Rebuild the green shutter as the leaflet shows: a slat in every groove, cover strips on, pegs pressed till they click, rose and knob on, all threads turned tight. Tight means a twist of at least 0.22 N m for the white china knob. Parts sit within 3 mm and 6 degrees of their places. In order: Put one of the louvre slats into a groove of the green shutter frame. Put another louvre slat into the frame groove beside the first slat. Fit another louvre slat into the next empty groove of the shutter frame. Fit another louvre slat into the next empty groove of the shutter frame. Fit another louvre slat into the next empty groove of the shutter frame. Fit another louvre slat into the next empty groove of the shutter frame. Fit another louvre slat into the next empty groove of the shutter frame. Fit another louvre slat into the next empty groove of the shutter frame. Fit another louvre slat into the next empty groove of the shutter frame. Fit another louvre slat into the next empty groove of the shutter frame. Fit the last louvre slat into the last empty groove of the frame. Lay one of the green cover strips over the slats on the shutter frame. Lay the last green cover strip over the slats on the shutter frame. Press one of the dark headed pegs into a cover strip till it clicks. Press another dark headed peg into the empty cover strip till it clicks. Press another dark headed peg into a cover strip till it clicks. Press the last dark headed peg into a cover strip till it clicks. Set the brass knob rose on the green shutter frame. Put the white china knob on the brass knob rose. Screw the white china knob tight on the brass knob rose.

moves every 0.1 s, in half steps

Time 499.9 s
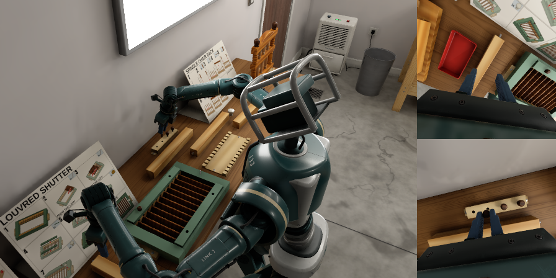C539 R454745571477596512546500589015e541681565 L434724402500600500521500598043e482683345

R516448435e513458502
R521472415e509464500
R523492402
R524502399
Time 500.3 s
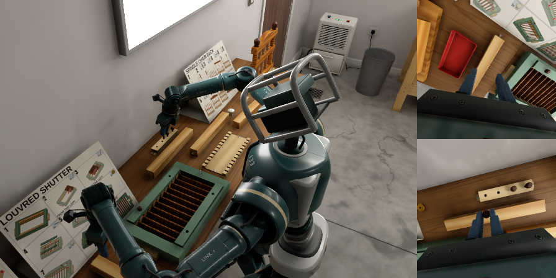C539 R459738554477596513546499589015e543674566 L434724402500600500521500598043e482683345

R523500398
R525500397
R525502397
R525500397
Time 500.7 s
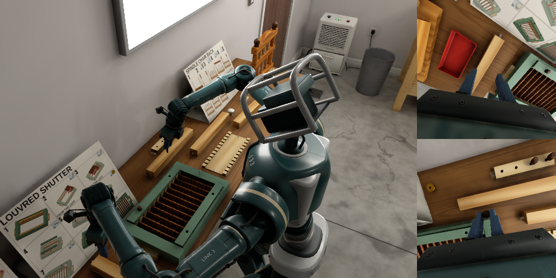C539 R465738532477596513546499589015e540671563 L434724402500600500521500598043e482683345

R524500399
R525500397e465482464
R524502399499500498500
R526502398
